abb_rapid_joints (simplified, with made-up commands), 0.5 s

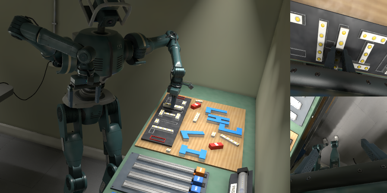R joints -30 133 38 110 -56 78 -138, 406 -264 288, 0 0 -100, 0 -100 0, 110. L joints 81 111 -107 137 -108 71 69, 209 411 59, -1 1 -100, 65 -76 -2, 17. Torso joints 451. Base. Camera 1643 -891 977, -72 55 -42, 56 82 12
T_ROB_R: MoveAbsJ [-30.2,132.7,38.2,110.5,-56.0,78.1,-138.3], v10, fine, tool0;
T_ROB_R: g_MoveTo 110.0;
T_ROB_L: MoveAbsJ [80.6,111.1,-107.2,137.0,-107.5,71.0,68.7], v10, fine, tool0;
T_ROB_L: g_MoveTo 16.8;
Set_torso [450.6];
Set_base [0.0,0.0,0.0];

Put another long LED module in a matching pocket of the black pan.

T_ROB_L: MoveAbsJ [79.6,109.8,-109.1,135.7,-109.3,68.6,69.3], v30, fine, tool0;
T_ROB_L: g_MoveTo 10.9;
Set_base [0.1,-0.2,0.0];
